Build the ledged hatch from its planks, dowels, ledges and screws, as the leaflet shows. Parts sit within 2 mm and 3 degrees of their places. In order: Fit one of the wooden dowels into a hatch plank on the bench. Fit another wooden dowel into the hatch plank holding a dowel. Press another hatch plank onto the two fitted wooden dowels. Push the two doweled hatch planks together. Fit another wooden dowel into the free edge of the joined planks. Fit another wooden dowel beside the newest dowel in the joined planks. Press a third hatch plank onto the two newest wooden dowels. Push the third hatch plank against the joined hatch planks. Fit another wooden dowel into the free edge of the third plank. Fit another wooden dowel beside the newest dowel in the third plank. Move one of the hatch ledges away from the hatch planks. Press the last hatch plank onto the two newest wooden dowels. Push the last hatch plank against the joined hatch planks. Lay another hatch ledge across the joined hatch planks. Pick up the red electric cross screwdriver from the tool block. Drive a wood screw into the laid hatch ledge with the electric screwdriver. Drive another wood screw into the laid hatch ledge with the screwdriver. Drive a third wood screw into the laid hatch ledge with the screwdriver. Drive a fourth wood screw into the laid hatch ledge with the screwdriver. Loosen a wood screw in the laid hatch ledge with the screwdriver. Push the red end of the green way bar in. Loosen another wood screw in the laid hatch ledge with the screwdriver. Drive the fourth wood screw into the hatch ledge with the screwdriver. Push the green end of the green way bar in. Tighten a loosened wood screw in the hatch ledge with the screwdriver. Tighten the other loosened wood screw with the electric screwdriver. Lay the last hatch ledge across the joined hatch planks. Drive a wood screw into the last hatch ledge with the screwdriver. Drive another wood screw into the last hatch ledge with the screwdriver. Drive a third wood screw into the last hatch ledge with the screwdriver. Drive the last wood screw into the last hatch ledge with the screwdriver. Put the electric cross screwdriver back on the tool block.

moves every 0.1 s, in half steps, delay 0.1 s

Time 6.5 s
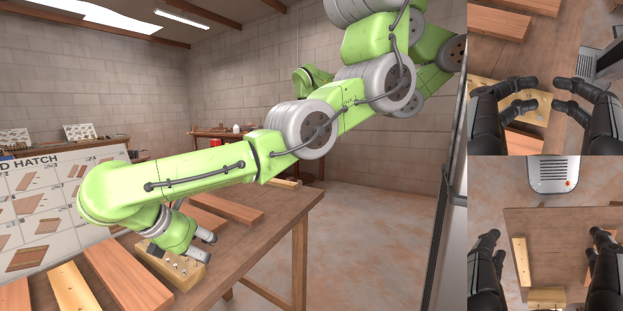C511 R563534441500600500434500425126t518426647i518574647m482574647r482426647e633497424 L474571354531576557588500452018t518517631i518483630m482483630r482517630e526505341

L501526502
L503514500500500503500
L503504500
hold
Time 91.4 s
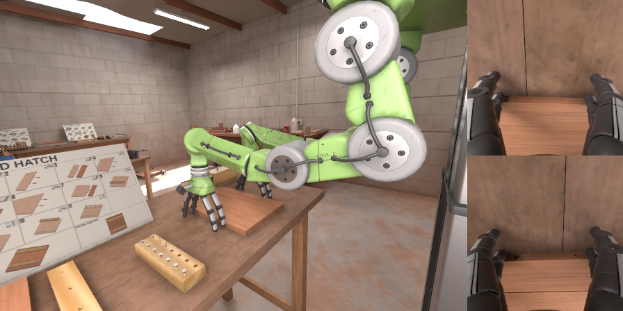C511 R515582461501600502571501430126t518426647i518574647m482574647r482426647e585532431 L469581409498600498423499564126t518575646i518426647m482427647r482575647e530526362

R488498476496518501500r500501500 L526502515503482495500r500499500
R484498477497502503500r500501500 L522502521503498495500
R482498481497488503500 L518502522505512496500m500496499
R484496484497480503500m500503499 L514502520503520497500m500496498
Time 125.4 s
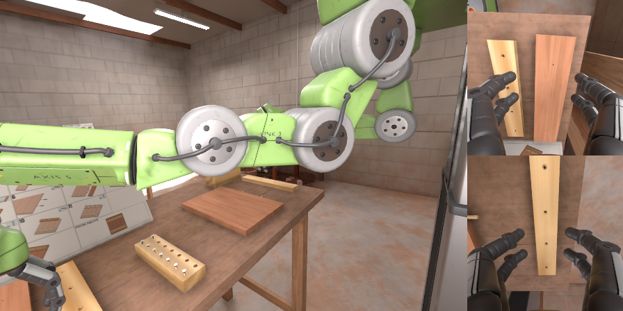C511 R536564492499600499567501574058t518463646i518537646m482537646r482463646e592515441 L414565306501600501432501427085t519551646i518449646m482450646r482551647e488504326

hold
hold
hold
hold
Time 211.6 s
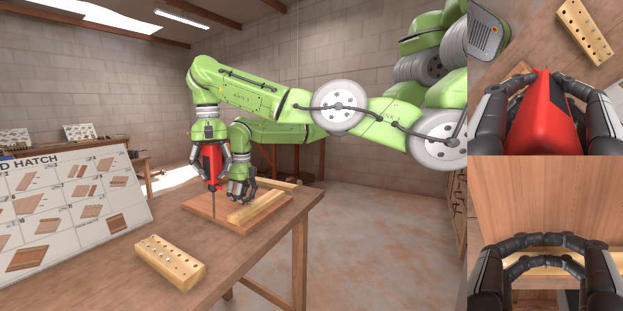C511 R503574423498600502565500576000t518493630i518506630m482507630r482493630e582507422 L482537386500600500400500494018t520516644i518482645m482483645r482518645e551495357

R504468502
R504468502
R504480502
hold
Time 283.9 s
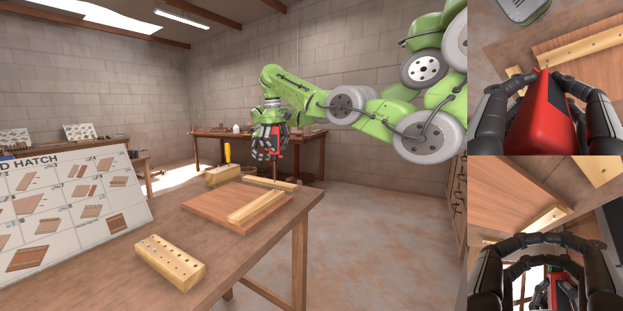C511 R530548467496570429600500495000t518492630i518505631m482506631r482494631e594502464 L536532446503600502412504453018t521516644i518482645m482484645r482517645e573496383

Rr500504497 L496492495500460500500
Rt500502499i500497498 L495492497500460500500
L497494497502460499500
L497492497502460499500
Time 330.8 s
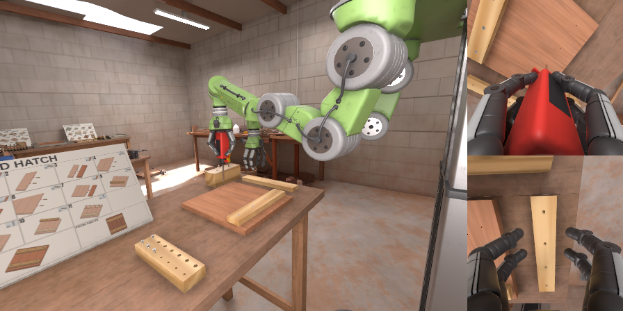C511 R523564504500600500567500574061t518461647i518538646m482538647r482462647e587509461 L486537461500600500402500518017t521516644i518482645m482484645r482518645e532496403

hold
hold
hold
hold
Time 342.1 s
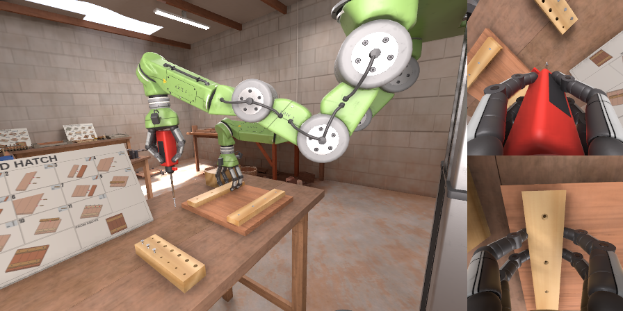C511 R490577472500600499573499432043t519471645i518530646m482530646r482471646e565515451 L448528410504600502400505492017t521516644i518482645m482484645r482518645e513490380

L542492598
L541492596
L535500583
L528510565
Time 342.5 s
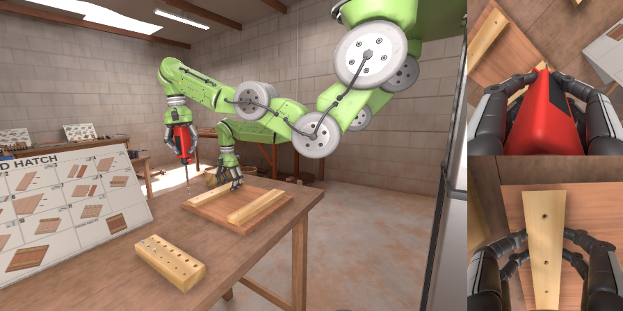C511 R490577472500600499573499432043t519471645i518530646m482530646r482471646e565515451 L456527433505600501400505492017t521516644i518482645m482484645r482518645e515490393

L518522537
L509526514e499524508
L504520499e498514501
Le497504500
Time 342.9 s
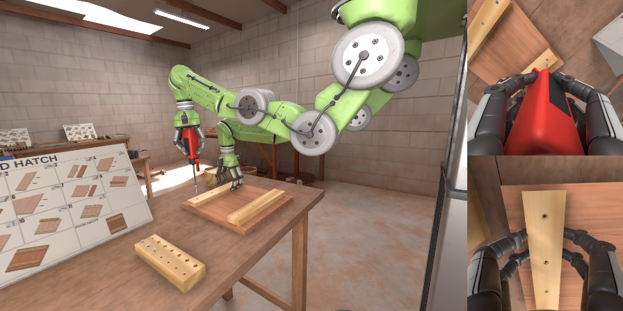C511 R490577472500600499573499432043t519471645i518530646m482530646r482471646e565515451 L459532440505600502400505492017t521516644i518482645m482484645r482518645e516494395

hold
hold
L506502498
L506510495e499508498
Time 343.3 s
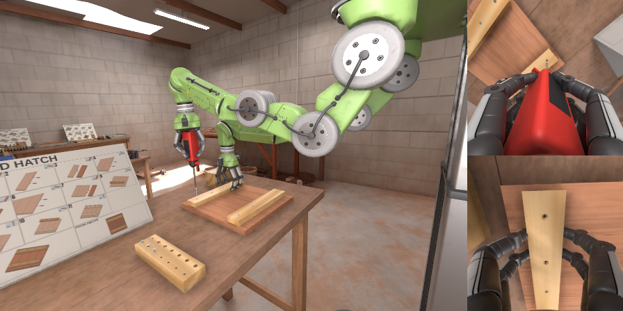C511 R490577472500600499573499432043t519471645i518530646m482530646r482471646e565515451 L459533439505600502400505492017t521516644i518482645m482484645r482518645e516494395

L506514495e499508498
L503514497e498506501
L503514500e498508501
L504516499e500510500
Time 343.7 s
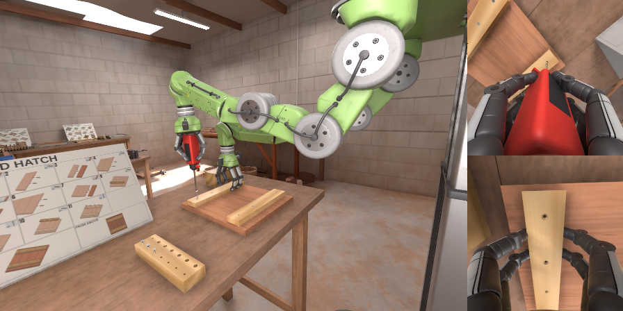C511 R490577472500600499573499432043t519471645i518530646m482530646r482471646e565515451 L459536439505600502400505492017t521516644i518482645m482484645r482518645e517497394

L506520498
L506522498
L503514497
hold
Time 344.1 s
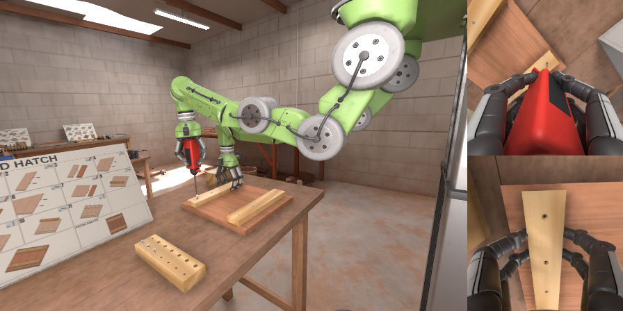C511 R490577472500600499573499432043t519471645i518530646m482530646r482471646e565515451 L459540439505600502400505492017t521516644i518482645m482484645r482518645e517499394

hold
hold
Re498488501 L504510499
L505518496
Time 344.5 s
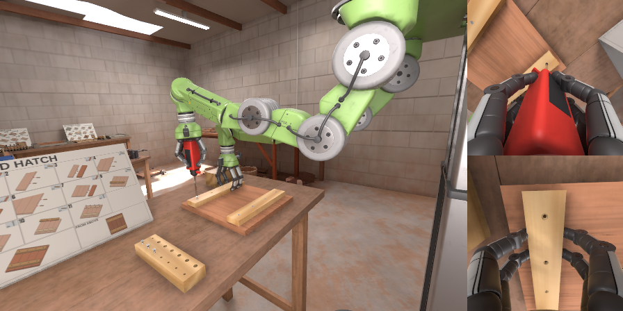C511 R490577472500600499573499432043t519471645i518530646m482530646r482471646e565514451 L459541438504600502400505492017t521516644i518482645m482484645r482518645e517500394

L506522495e502508499
Le500506500
R501500502 L502522499
L502522499
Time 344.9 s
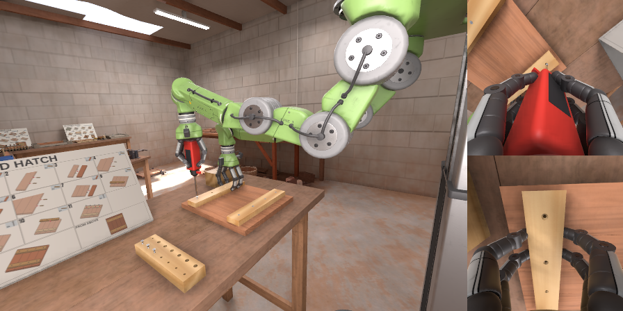C511 R491577472500600499573499432043t519471645i518530646m482530646r482471646e565513451 L460541438504600503400504492017t522516644i518482645m482484645r482518645e517500393

hold
L505524496
hold
L503524497
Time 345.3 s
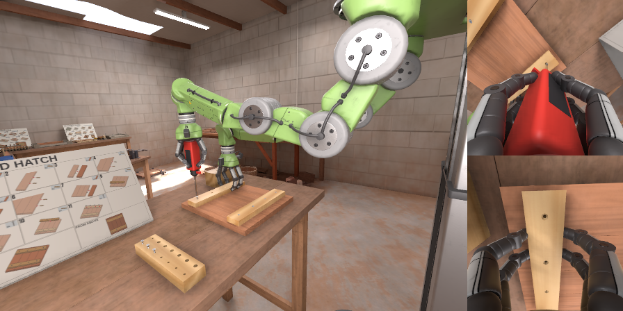C511 R491577472500600499573499432043t519471645i518530646m482530646r482471646e565513451 L460541438504600503400504492017t522516644i518482645m482484645r482518645e517500393

hold
L502524496
hold
Rt500532488i500452475r500547476
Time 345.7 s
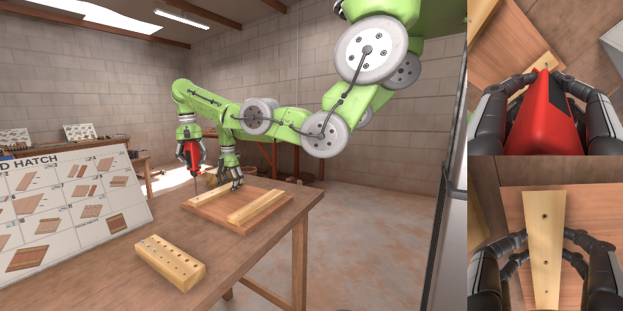C511 R491577472500600499573499432043t519471645i518530646m482530646r482471646e565513451 L459542438504600503400504492017t522516644i518482645m482484645r482518645e517500393

L505524496
hold
L503524497
hold
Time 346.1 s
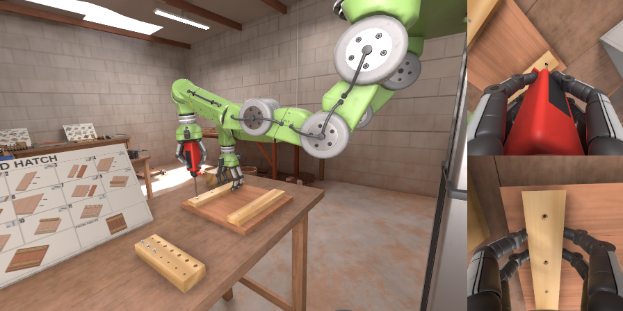C511 R491577472500600499573499432043t519471646i518530646m482530646r482471646e565513451 L460542438504600503400504492017t522516644i518482645m482484645r482518645e517500393

L503524497
hold
L505524496
hold
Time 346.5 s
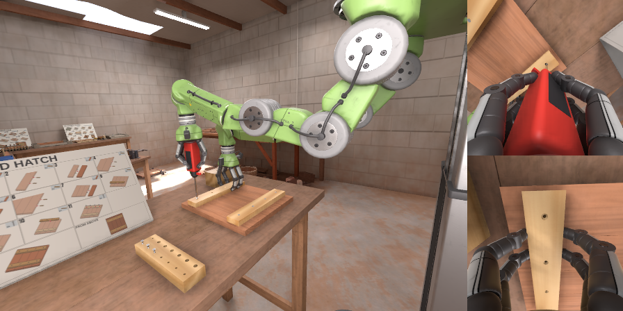C511 R491577472500600499573499432043t519471646i518530646m482530646r482471646e565513451 L459542439504600503400504491017t522515644i518482645m482484645r482518645e517501393

hold
L503524497
hold
L505524496
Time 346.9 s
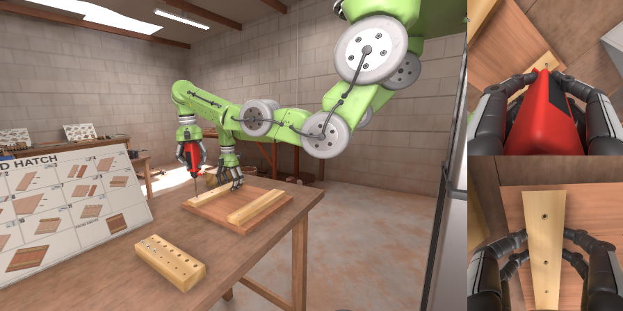C511 R490577472500600499573499432043t519471646i518530646m482530646r482471646e565513451 L459543438504600503400504491017t522515644i518482645m482484645r482518645e517501393

hold
L503524497
L503524497
hold
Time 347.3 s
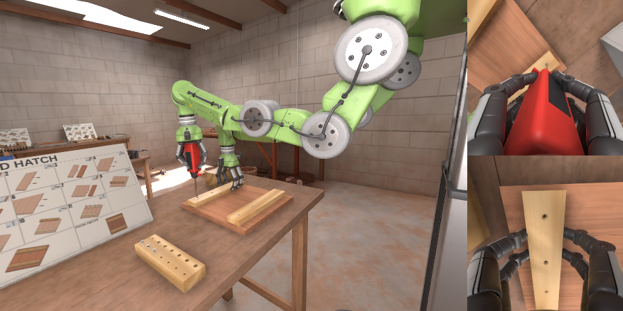C511 R490577472500600499573499432043t519471646i518530646m482530646r482471646e565513451 L460543438504600503400504491017t522515644i518482645m482484645r482518645e518501393

L505526496
hold
hold
hold
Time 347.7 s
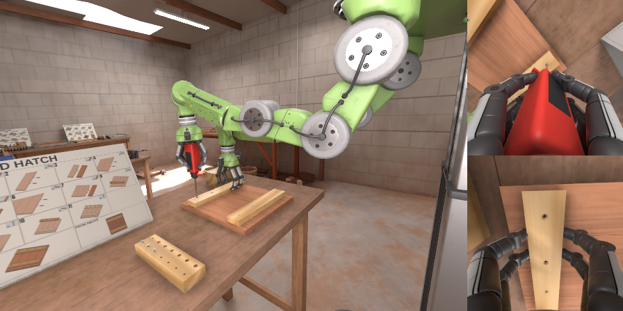C511 R490577472500600499573499432043t519471646i518530646m482530646r482471646e565513451 L460543438504600503400504491017t522515644i518482645m482484645r482518645e518501393

hold
hold
hold
hold
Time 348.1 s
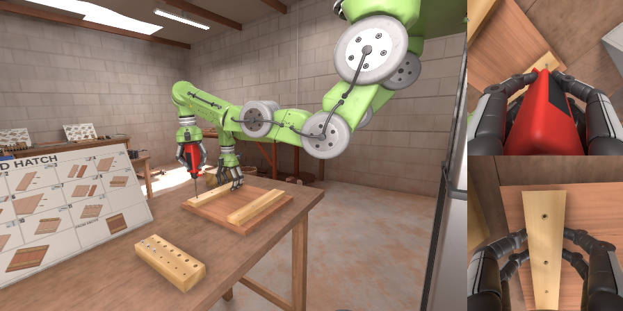C511 R490577472500600499573500432043t519471646i518530646m482530646r482471646e565513451 L460544438504600503400504491017t522515644i518482645m482484645r482518645e518502393

hold
hold
hold
L502512499
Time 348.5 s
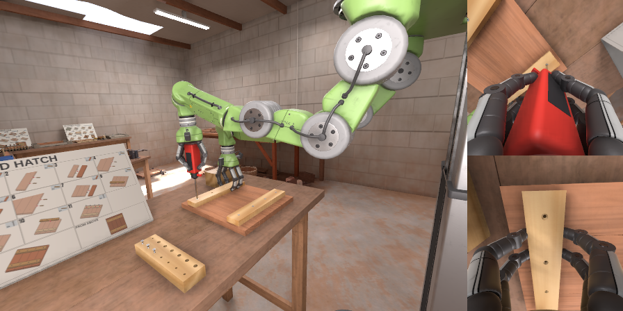C511 R490577472500600499573500432043t519471646i518530646m482530646r482471646e565513451 L460544438504600503401504491017t522515644i518482645m482484645r482518645e518502393

L501502502
L501488502
L503474500
L502456496
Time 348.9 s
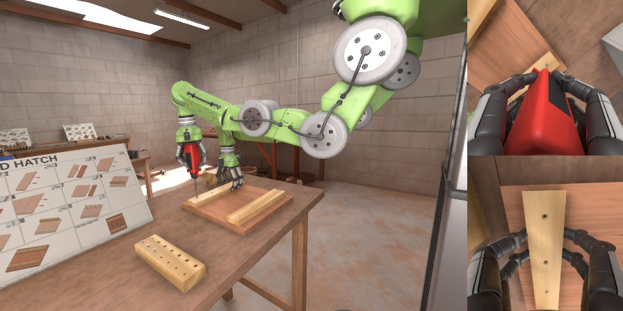C511 R490577472500600499573499432043t519471646i518530646m482530646r482471646e565513451 L459543439505600502400505491017t522515644i518482645m482484645r482518645e517499394

L497448484
L485454457
L474470431
L463482409
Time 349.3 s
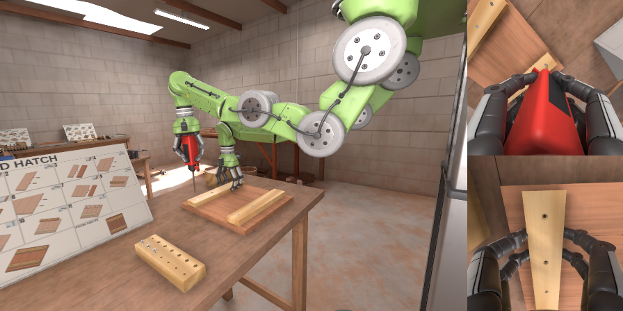C511 R490577472500600499573500432043t519471646i518530646m482530646r482471646e565513451 L457534433504600502400504492017t522515644i518482645m482484645r482518645e516493390

L458490397
L457494392
L456494391
L457492392e474500456
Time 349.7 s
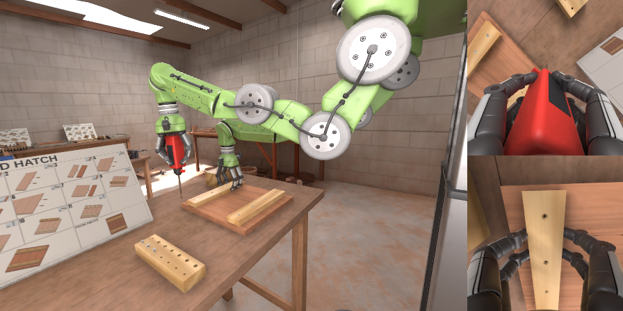C511 R490577472500600499573500432043t519471646i518530646m482530646r482471646e565513451 L449533415505600503400505492017t522515644i518482645m482484645r482518645e514492382

L457492392e471500456
L457492392
L459492394
L463500403
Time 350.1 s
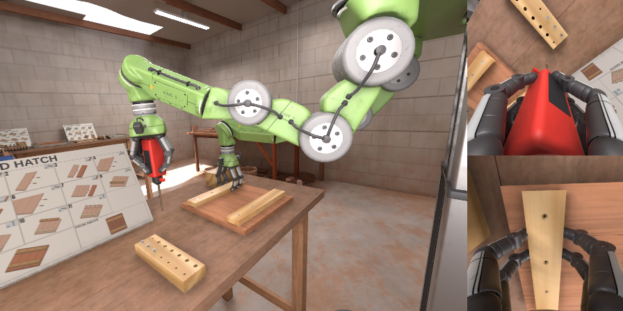C511 R490577472500600499573500432043t519471646i518530646m482530646r482471646e565514451 L439532390505600503400505492017t522515644i518482645m482484645r482518645e508490370

L469508419
L482520453
L495528481
L503522497
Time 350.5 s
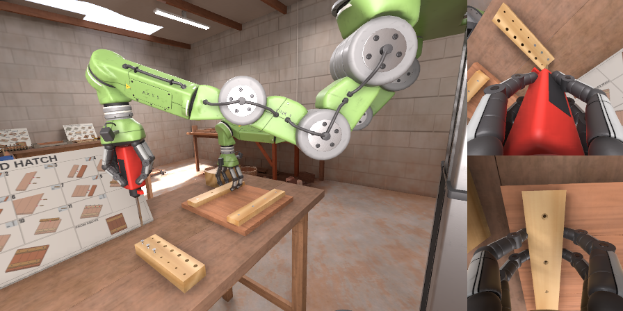C511 R490577472500600499573500432043t519471646i518530646m482530646r482471646e565514451 L433534376505600503400505492017t522515644i518482645m482484645r482518645e505491366

hold
hold
hold
Rt500517495i500473491m500473491r500526492 L503506497
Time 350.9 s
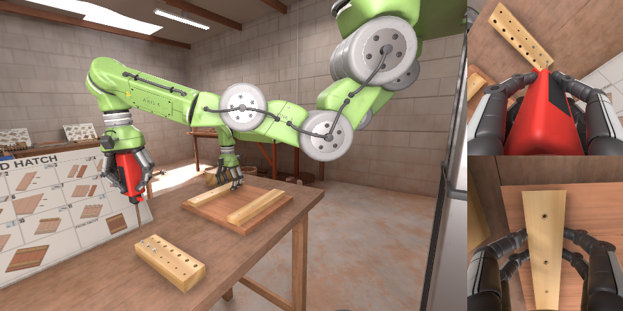C511 R490577472500600499573500432043t519471646i518530646m482530646r482471646e565514451 L433538375505600502400505492017t522515644i518482645m482484645r482518645e505494365

Rt500501500i500499500m500499500r500501500 L505516496
Rt500499500i500501500m500501500r500499500 L505520496
Rt500499500i500501500m500501500r500499500 L503516500
Rt500498500i500501500m500501500r500499500 L503514500
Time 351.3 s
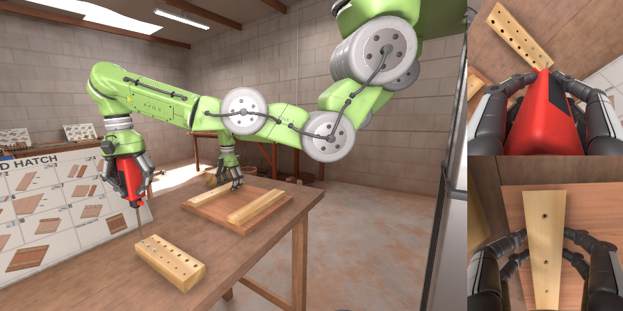C511 R490577472500600499573499432048t519469646i518533646m482533646r482469646e565514451 L433541375505600502400505492017t522515644i518482645m482484645r482518645e505497365

Rt500498500i500501500m500501500r500498500 L506512501
Rt500492500i500507500m500507500r500491500 L507508499
Rr500492500 L507508499
L504508499
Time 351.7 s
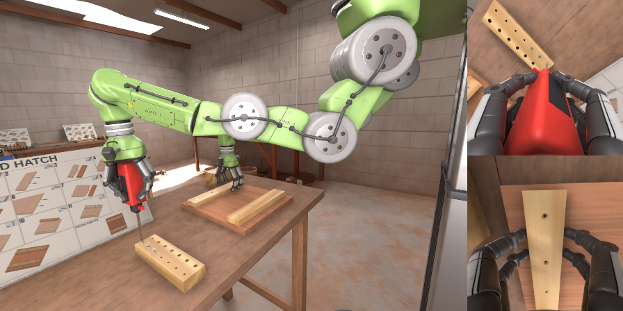C511 R490577472500600499573499432057t519464646i518536646m482536646r482464646e565514451 L433543375504600502400504492017t522515644i518482645m482484645r482518645e506498365

Rm500502500r500498500
hold
hold
L503496500
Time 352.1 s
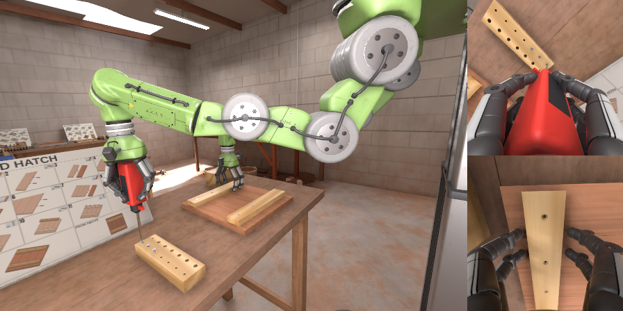C511 R490577472500600499573499432063t519461646i518540646m482539646r482461646e565514451 L433543375504600502400504492017t522515644i518482645m482484645r482518645e506498365

R503494500 L503482500
R503474500 L503458500
R508452501 L504434502
R525450502 L512434511
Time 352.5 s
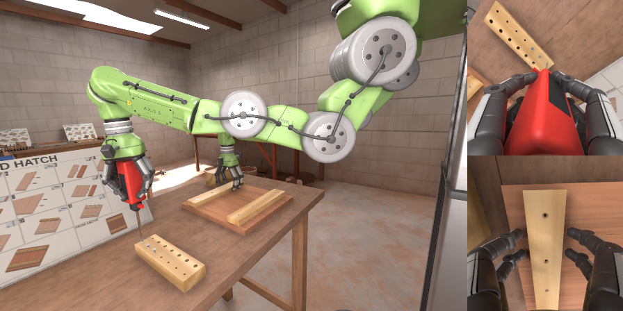C511 R490574472500600499573499432063t519461646i518540646m482539646r482461646e565513451 L433539375505600502400505492017t522515644i518482645m482484645r482518645e505493365

R546462506e508502501 L520444525e500474513
R573478512 L535462549
R594488516 L547476573
R609500519502500499500 L559490586
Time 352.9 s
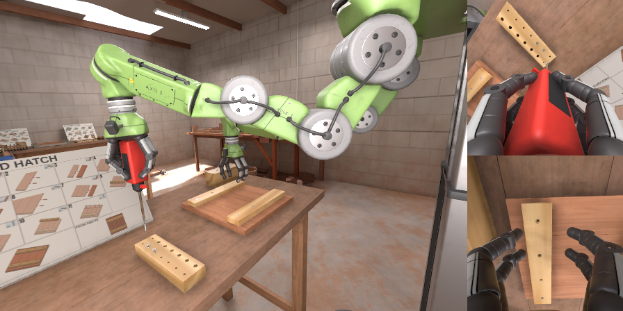C511 R500567474499600499573500432063t519461646i518540646m482539646r482461646e576518451 L437530382504600502400504492017t522515644i518482645m482484645r482518645e509490369

R610498520 L561492592
R610500520 L561494592
R609500519 L561494595
R609502519 L560494594
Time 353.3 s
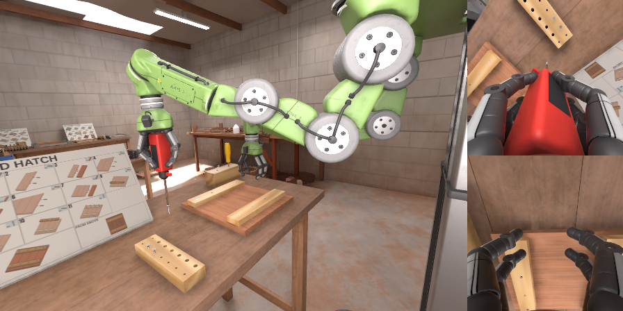C511 R522567478498600500573501432063t519461646i518540646m482539646r482461646e594524449 L449529401504600502400504492017t522515644i518482645m482484645r482518645e516491377

R609502519 L561494595
R599502516 L562494594
R584502513 L562494594
R563502510 L561494592
